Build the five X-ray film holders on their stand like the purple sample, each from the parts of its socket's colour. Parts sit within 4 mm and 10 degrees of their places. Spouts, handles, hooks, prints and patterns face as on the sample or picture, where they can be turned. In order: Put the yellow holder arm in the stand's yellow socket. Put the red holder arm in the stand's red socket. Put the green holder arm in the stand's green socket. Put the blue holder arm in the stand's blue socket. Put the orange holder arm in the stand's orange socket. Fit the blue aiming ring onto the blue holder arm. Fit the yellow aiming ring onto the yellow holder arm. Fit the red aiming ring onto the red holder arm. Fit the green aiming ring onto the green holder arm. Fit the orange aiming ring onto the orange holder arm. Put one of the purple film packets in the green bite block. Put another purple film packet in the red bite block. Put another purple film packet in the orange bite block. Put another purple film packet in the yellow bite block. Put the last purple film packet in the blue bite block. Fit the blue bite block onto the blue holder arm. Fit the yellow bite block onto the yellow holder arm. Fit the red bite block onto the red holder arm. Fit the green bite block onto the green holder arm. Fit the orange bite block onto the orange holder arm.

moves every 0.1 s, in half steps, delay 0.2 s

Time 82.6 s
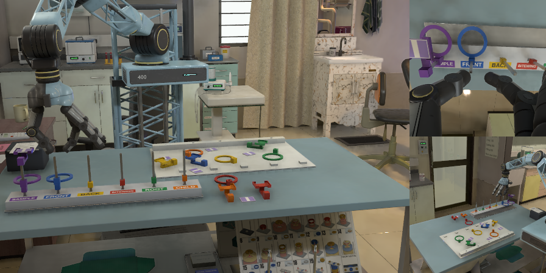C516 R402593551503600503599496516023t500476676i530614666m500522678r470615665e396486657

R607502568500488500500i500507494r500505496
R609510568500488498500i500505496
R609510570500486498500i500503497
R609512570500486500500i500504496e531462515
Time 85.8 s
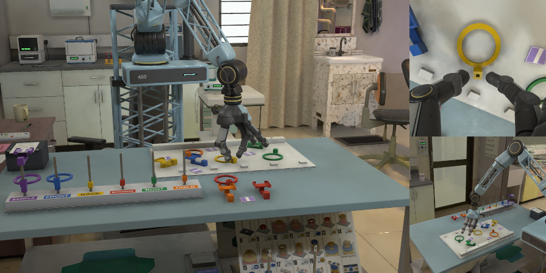C516 R524627628502600502578497562027t500474676i530625657m500524678r470625657e461466660

hold
hold
R500504502t500503500m500496500
R500506502t500506500m500493500
Rt500510500m500494500
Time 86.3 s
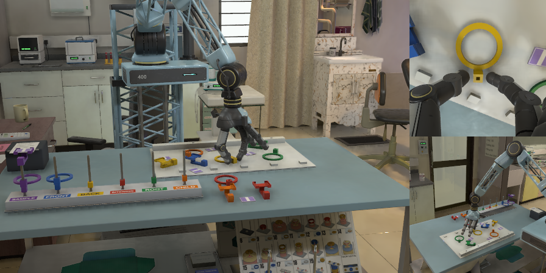C516 R524628628502600502578497562027t500474676i530625657m500524678r470625657e462467660

R500506502t500504500m500495500
Rt500504500m500495500
R500504502t500501500m500499500
R500496502t500509497i500496503m500487494r500497503
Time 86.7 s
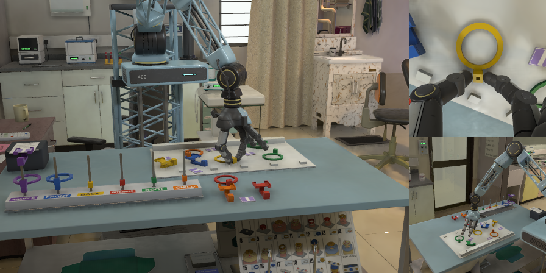C516 R524628628502600501578498562015t500480676i530625657m500518678r470625657e462466660

R498486500t500517493i500493506m500475487r500493506
R487474493500502500500t500522490i500493506m500468483r500493506
R472464481500506500500i500492506r500492506
R452456465500508500500t500521490i500492506m500468483r500492506
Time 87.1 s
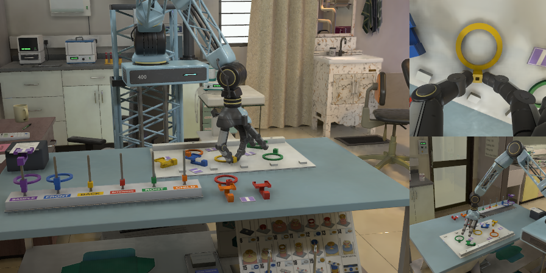C516 R524627628502600502578497562010t500481675i530621659m500515677r470622659e461466660

R435452451500510498500i500492506r500492506
R418452439502514500500i500492505r500492505e419484505
R409454432502516500500i500492505r500492505
R405458431500516500500i500492505r500492505
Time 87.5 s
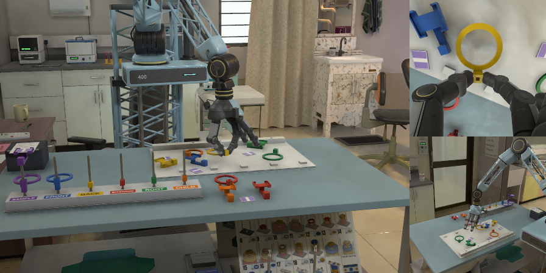C516 R515619622503600501581497558009t500483675i530612666m500515677r470613667e452461662

R403460431500516500500i500492505r500492505
R405462431500516500500i500492504
R403464427500516500500
R403466429500516500500i500495502
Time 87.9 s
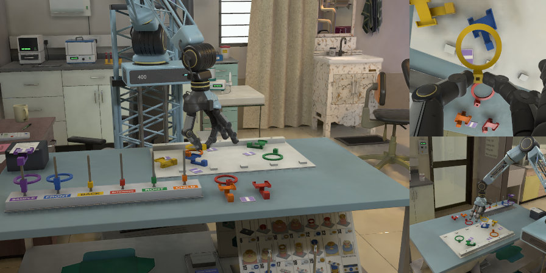C516 R496609608503600502587497548009t500483675i530603672m500515677r470603673e436458664

R403468429500514502500
R401470429500514502500
R401472427500516502500
R401472429500516500500
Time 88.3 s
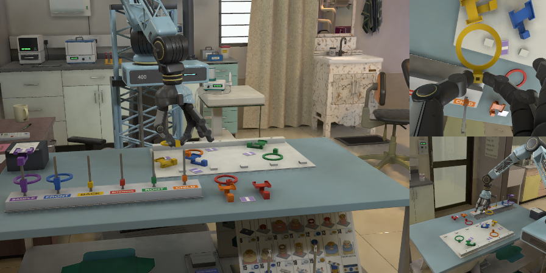C516 R476602593503600501592496538009t500483675i530596675m500515677r470600675e424459665

R401474429500514500500
R401476427498514500500e457526491
R401476427498514502500e459532490
R399480429500512502500e465536486
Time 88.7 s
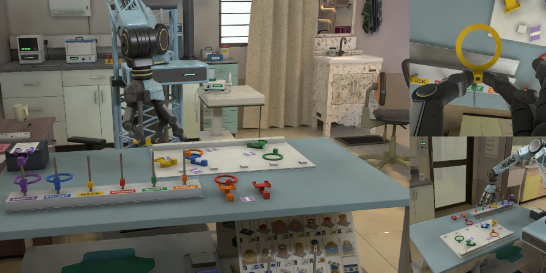C516 R455596578504600502596496528009t500483675i530596676m500515677r470600675e415462665

R401482429500512502500e470540483
R407488432498510500500e474542479
R414496436498506500500e478546480
R435506453e484542480
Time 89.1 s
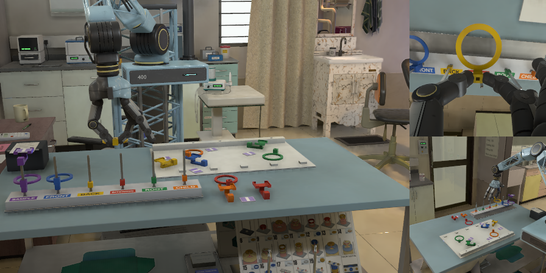C516 R434592563503600501598497519009t500483675i530596676m500515677r470600675e407470662

R461514472500502502500e490532485
R483510488
hold
hold
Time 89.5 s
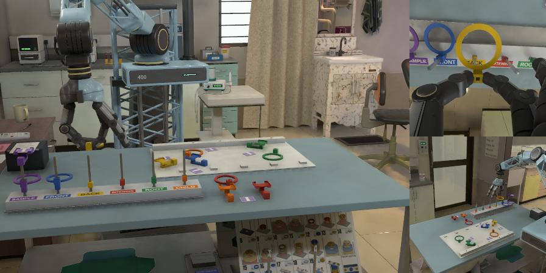C516 R420593552504600501599496516009t500483675i530596676m500515677r470600675e402479657

R502500500
hold
R502506498504498498500
R502514496508498497500
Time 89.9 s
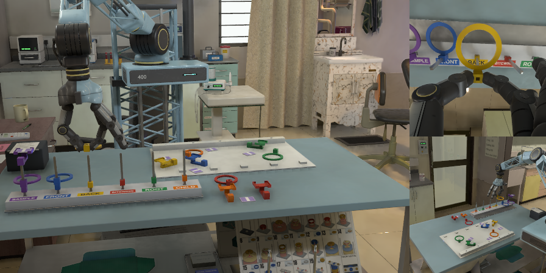C516 R419593552503600501599497516009t500483675i530596676m500515677r470600675e403479657

R502520496508498499500
R500520500
R500522502
R500530502
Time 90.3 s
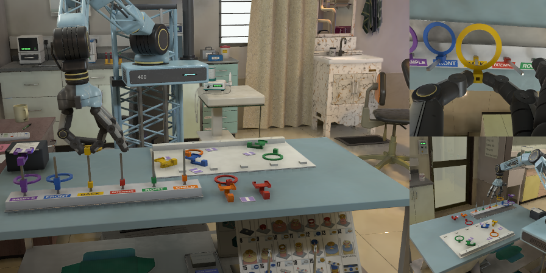C516 R420596552504600505598495517009t500483675i530596676m500515677r470600675e403484654

R500544500
R500552500
R500554500
R500554500
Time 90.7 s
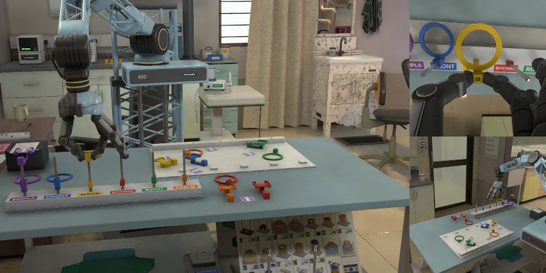C516 R420602552504600505598495517009t500483674i530596676m500515677r470600675e403488653

R502546500
R502540500
R500532500
R500526500
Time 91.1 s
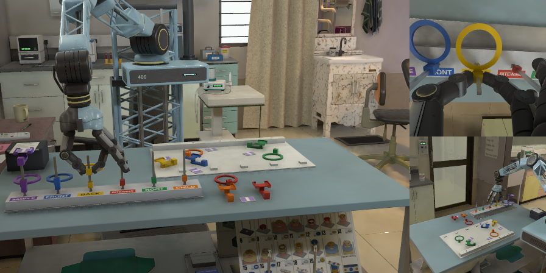C516 R420610552504600505598495517009t500483674i530596676m500515677r470600675e403491651

R500518500
R502512502
hold
hold
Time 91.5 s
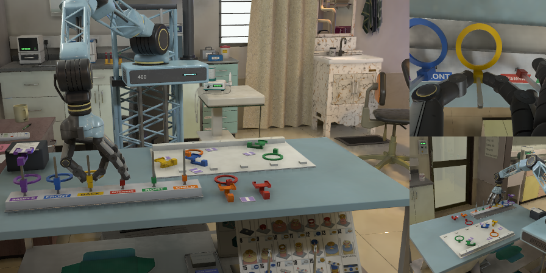C516 R420615552504600505598495517009t500483674i530596676m500515677r470600675e403494650

R500508500
hold
Rt500516493i500499501m500475489
R500504500t500505498i500499500m500491497
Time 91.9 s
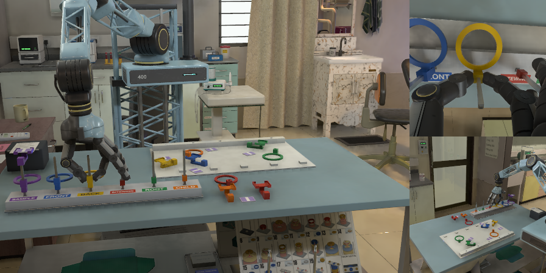C516 R420615552504600505598495517009t500483674i530596676m500515677r470600675e403494650

R500502500t500499500i500500499m500500501
Ri500501500m500501500
R502502500t500499500i500501500
R502494500t500499500m500500499
R502480500t500497500m500502499
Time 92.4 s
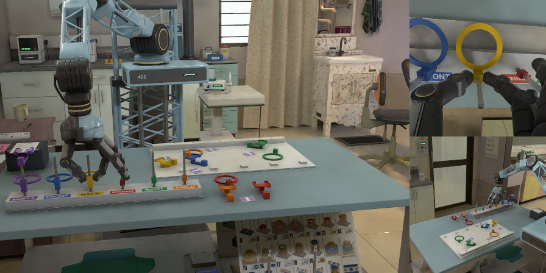C516 R420615552504600505598495517013t500481675i530596675m500518678r470600675e403494650

R500464500t500494500i500509495m500505500r500508495
R500448500t500493501i500517490m500506501r500514491
R500428500t500495501i500517490r500519487
R504412502i500516489
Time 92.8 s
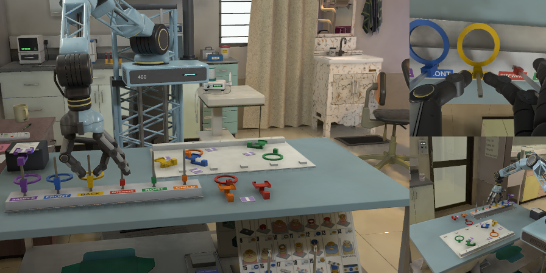C516 R420609552504600505598495517022t500476675i530603672m500522677r470606671e403490652

R525412509i500512491r500512491
R555424516i500510492r500507494e516452520
R588446524500500500500i500507495r500505496e528454517
R607462530i500504497
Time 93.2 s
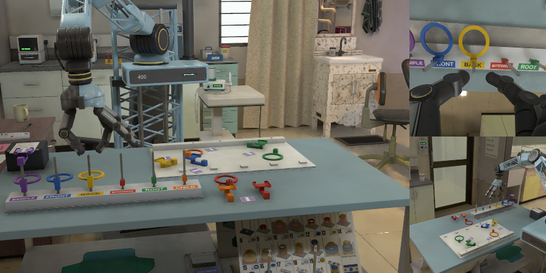C516 R423593553504600505598495517026t500474676i530619661m500524678r470621660e405482655

R619480533
R623490533498500500500
R623500535i500502498
R623506535498500500500
